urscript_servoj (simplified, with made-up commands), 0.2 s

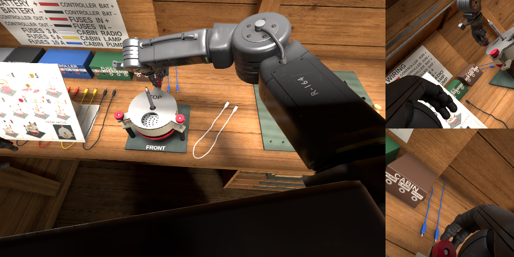R joints 91 -2 -109 68 61 -77 102, 600 53 986, -1 1 -100, 92 -39 -1, 23, tips 11 22 104, 21 58 105, 4 56 105, -8 34 49, -18 33 44. L joints 89 122 -108 117 147 -33 -78, 340 442 1032, 37 -21 -91, -78 45 -42, 32, tips 13 -17 105, 20 -62 105, 5 -61 105, -8 -34 56, -18 -33 50. Torso joints 789. Base. Camera 118 -7 1442, 49 -8 -87, -15 -99 0
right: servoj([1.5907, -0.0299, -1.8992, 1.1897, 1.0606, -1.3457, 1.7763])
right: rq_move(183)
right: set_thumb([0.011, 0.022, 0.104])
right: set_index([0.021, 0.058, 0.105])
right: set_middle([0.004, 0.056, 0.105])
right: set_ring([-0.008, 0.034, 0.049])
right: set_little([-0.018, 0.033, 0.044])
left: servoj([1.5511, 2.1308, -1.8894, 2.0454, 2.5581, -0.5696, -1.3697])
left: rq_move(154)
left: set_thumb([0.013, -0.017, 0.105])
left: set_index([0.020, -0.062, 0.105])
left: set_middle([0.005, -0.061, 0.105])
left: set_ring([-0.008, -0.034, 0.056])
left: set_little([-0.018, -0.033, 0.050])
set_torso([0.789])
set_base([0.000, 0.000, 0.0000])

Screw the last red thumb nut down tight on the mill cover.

right: servoj([1.5746, 0.0013, -1.8775, 1.2296, 1.0097, -1.3218, 1.7178])
right: rq_move(178)
right: set_thumb([0.011, 0.021, 0.104])
right: set_index([0.021, 0.059, 0.105])
right: set_middle([0.005, 0.057, 0.104])
right: set_ring([-0.008, 0.034, 0.050])
right: set_little([-0.018, 0.033, 0.046])
left: servoj([1.5532, 2.1304, -1.8970, 2.0475, 2.5582, -0.5650, -1.3742])
left: set_thumb([0.013, -0.017, 0.104])
set_torso([0.791])
set_base([0.000, 0.000, 0.0003])
